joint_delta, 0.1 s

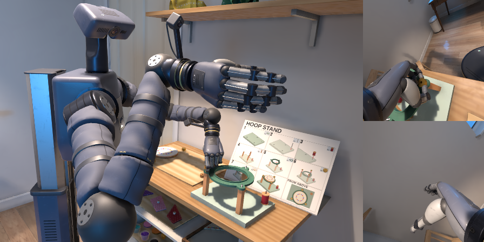R joints 33 66 14 142 15 -108 136, 427 -469 555, 99 -13 0, -13 -99 -7, 96, tips 15 -12 123, 21 106 124, 4 106 125, -13 107 122, -28 104 102. L joints 59 37 -66 104 89 -70 -38, 451 49 129, 0 1 -100, 11 99 1, 9, tips 18 -30 106, 19 -63 107, 6 -44 67, -10 -40 60, -21 -40 54. Torso joints 717. Base. Camera 227 -932 600, 11 96 -26, 99 -10 4

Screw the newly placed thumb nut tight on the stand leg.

R498499502500500501499500 L533432489390608370235491t500492497i501509496m500500497r500499498l500499499 B500500500
